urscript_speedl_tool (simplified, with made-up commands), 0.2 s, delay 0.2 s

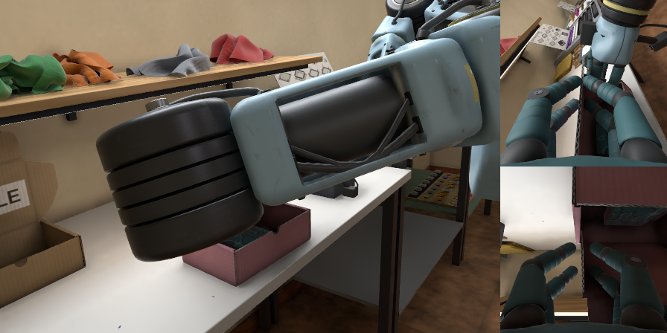R 67 304 857, -62 61 50, -63 0 -78, 17, tips 19 -17 131, 19 16 130, -19 16 131, -19 -16 131. L 32 231 772, 33 30 90, 55 71 -44, 1, tips 19 7 132, 19 -11 132, -19 -12 132, -19 8 131. Base. Camera 428, -2 30 96, 100 5 0

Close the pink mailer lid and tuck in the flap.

right: speedl(in_tool([0.031, -0.055, -0.096, 0.02, 0.75, -0.02]), a=5)
right: rq_move(213)
right: set_thumb([0.000, 0.000, 0.000])
right: set_index([0.000, 0.000, 0.000])
right: set_middle([0.000, 0.000, 0.000])
right: set_ring([0.000, 0.000, 0.000])
left: speedl(in_tool([0.002, -0.001, 0.002, 0.00, 0.00, 0.00]), a=5)
left: rq_move(255)
left: set_thumb([0.000, -0.084, -0.063])
left: set_index([0.000, 0.119, -0.103])
left: set_middle([0.000, 0.116, -0.103])
left: set_ring([0.000, -0.114, -0.098])
set_base([0.000, 0.000, 0.00])
